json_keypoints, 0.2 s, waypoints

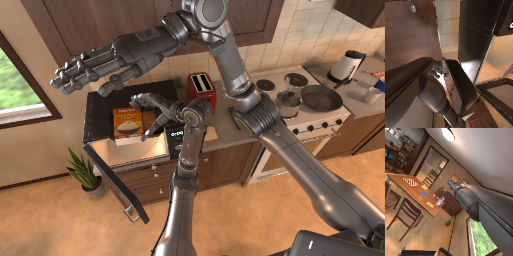R 473 260 1653, -10 43 -90, -24 87 44, 35, tips 66 124 88, 32 171 115, 5 182 121, -21 173 116, -47 145 104. L 651 265 1393, 3 87 -49, -100 0 -6, 114, tips 18 25 141, 25 -130 144, 6 -125 149, -15 -123 145, -34 -122 123. Camera 118 207 1952, 62 -16 -77, -25 -97 0
{"right": {"points": [484.3, 208.4, 1760.3, 479.4, 236.4, 1640.5, 466.3, 284.1, 1664.9], "thumb": [66.2, 123.8, 88.5], "index": [32.0, 171.1, 114.7], "middle": [5.2, 182.4, 121.2], "ring": [-20.7, 172.5, 115.8], "little": [-46.6, 144.5, 103.9]}, "left": {"points": [647.4, 160.5, 1451.8, 583.9, 264.8, 1388.7, 717.8, 265.2, 1397.2], "thumb": [18.0, 24.9, 141.0], "index": [24.8, -129.7, 143.7], "middle": [6.0, -125.0, 149.2], "ring": [-14.7, -123.0, 144.9], "little": [-33.8, -121.9, 123.0]}}

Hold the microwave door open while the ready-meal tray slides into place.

{"right": {"points": [483.9, 208.1, 1725.5, 478.9, 236.1, 1605.7, 465.9, 283.8, 1630.0], "thumb": [66.5, 123.8, 88.9], "index": [32.1, 170.9, 114.3], "middle": [5.3, 182.4, 121.2], "ring": [-20.8, 171.9, 116.2], "little": [-47.6, 147.0, 99.6]}, "left": {"points": [646.7, 159.7, 1417.3, 583.2, 264.2, 1354.5, 717.1, 264.6, 1363.0], "thumb": [13.7, 13.6, 144.1], "index": [24.6, -117.1, 147.7], "middle": [5.0, -114.3, 149.9], "little": [-33.8, -121.9, 123.1]}}
